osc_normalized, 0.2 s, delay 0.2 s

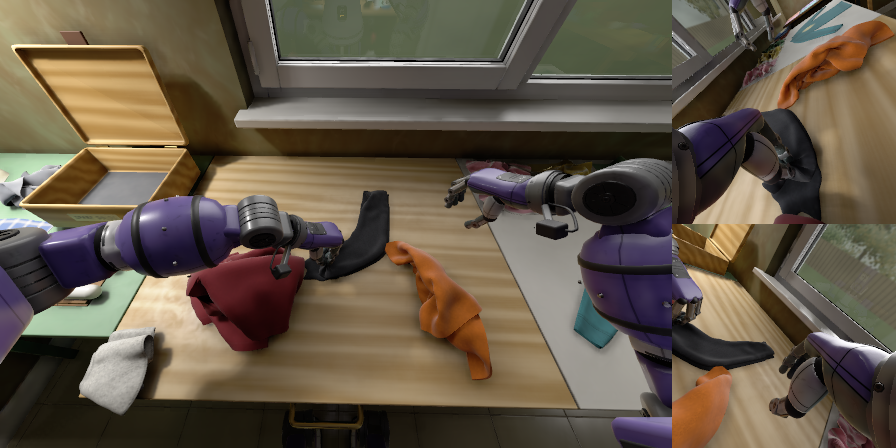R 471 -263 932, 16 8 -98, 87 46 18, 40, tips 15 19 124, 21 74 126, 4 74 125, -12 75 122. L 426 18 811, 1 -4 -100, -45 89 -4, 2, tips 14 -32 125, 20 -48 125, 4 -50 126, -13 -47 121. Base. Head 0 53. Camera 165 0 1293, 61 0 -79, 0 -100 0

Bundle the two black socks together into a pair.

[0.000, 0.000, 0.000, 0.000, 0.000, 0.000, 0.16, 0.000, 0.000, 0.000, 0.000, 0.000, 0.000, 0.000, 0.000, 0.000, 0.000, 0.000, 0.000, 0.000, 0.000, 0.000, 0.000, 0.000, 0.000, 1.00, -0.002, 0.033, 0.012, 0.003, -0.036, 0.012, -0.002, -0.027, 0.008, -0.003, -0.022, 0.007, 0.000, 0.000, 0.000, 0.000, 0.000]
